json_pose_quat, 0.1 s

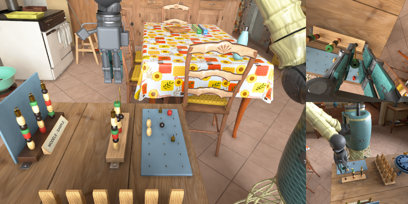R 673 -276 176, 0 0 -100, -6 -100 0, 19. Camera 613 266 427, -10 -84 -54, -100 9 4
{"arm": {"position": [0.673, -0.276, 0.176], "rotation": [0.002, 0.999, -0.032, 0.001], "gripper": 0.019}}

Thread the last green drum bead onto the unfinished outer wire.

{"arm": {"position": [0.673, -0.276, 0.172], "rotation": [0.002, 1.000, -0.031, 0.001], "gripper": 0.013}}
